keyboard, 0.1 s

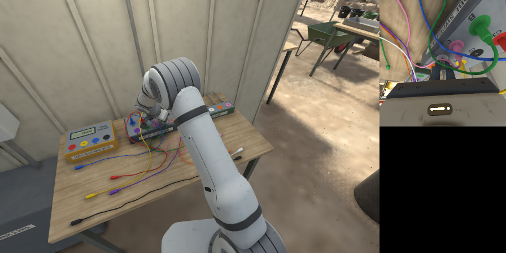R -141 644 669, 21 87 45, -90 -1 44, 12. Base. Camera 732, 0 72 69, 100 0 0

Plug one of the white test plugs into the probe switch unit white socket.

> f2 x12
